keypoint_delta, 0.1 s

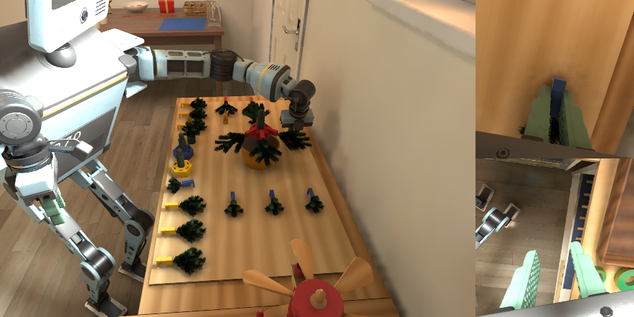R -348 453 425, 0 100 0, 41 0 -91, 34. L 212 670 1013, -2 98 21, 99 0 11, 11. Base. Camera 700, 0 61 79, 100 0 0

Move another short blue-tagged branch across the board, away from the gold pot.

R500500500 L503496501489500498511500502 B500500500
